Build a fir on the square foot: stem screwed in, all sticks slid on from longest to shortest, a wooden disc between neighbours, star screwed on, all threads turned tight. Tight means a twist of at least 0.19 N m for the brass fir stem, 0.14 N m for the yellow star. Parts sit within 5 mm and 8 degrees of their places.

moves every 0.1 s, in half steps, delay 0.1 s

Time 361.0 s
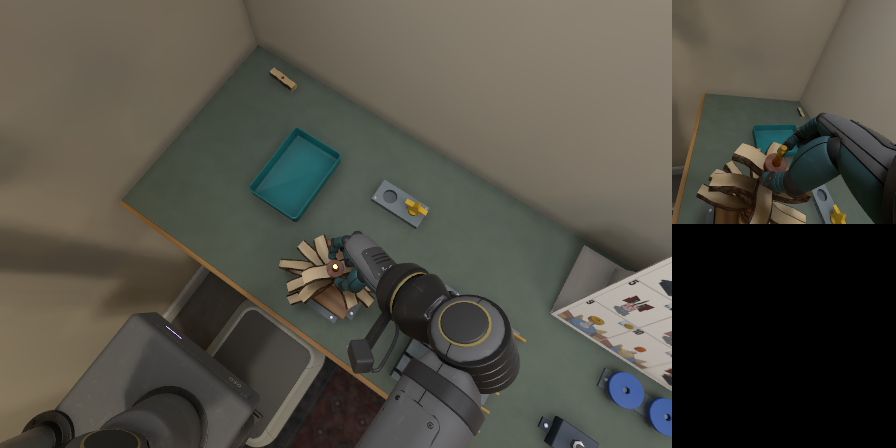C576 R498609262459591489474500596017t514518605i513559605m506537558e475563185

Rm500500503
Ri500501500
Rm500500502
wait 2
R513488501
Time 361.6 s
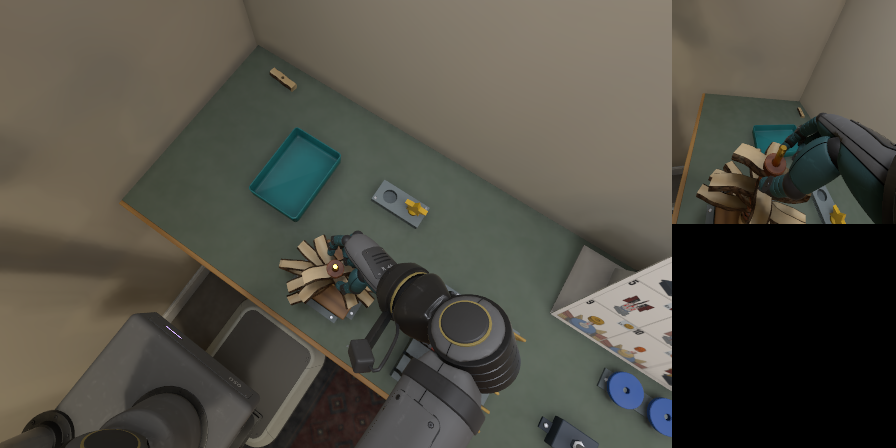C576 R498609262459591489474500596024t513514605i513564605m506537562e475563185

R525474506
R543464511
R557462515
R555468514
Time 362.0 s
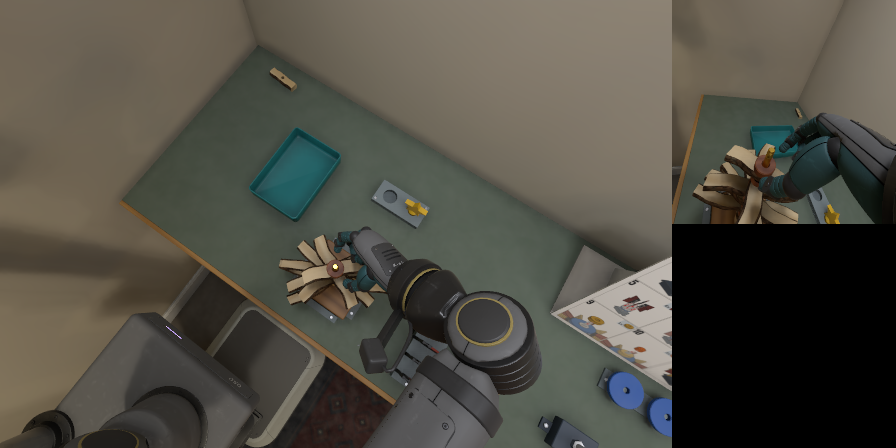C576 R501605263459591489474500596024t513514605i513564605m506537562e476564187

R546476513
R529488507
R517494504
hold
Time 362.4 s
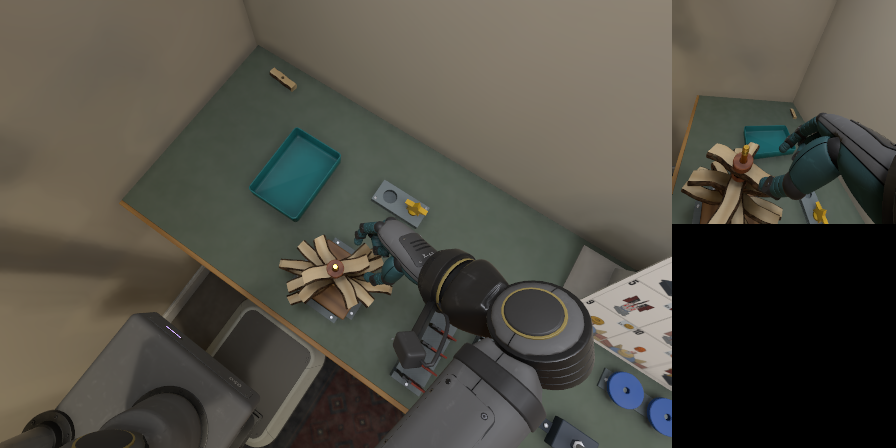C576 R507601265459590489474500596024t513514605i513564605m506537562e480568193

hold
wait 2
B503502500
B511510500
B522520500
